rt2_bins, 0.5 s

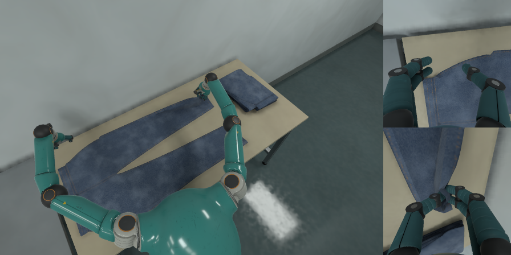R 756 -376 101, 35 8 -93, 91 19 36, 0, tips 0 -9 145, 12 5 147, -12 5 147. L 686 482 128, 33 3 -94, 7 -100 -1, 58, tips 0 38 146, 12 -37 147, -12 -37 147. Base. Camera -125 80 1195, 51 -23 -83, -38 -93 3

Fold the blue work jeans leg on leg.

0 128 128 128 128 128 128 255 128 128 128 128 128 128 128 128 128 117 130 110 133 146 72 189 128 119 126 128 135 127 128 135 127 128 128 128
